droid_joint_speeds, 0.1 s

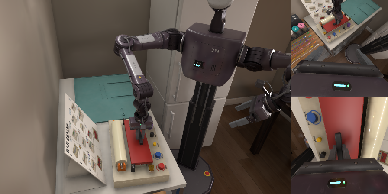R joints 93 37 -114 93 -67 2 108, 493 -182 990, -1 0 -100, 62 -78 -1, 18. L joints 139 66 -127 103 -62 54 49, 469 219 1287, -2 -67 -74, -100 3 0, 110. Torso joints 878. Base. Camera 1256 188 1830, -75 -35 -57, -46 89 6

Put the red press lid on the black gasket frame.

[0.00, 0.00, 0.00, 0.00, 0.00, 0.00, 0.00, 0.54, 0.00, 0.00, 0.00, 0.00, 0.00, 0.00, 0.00, 0.00, 0.000, 0.000, 0.000, 0.00]
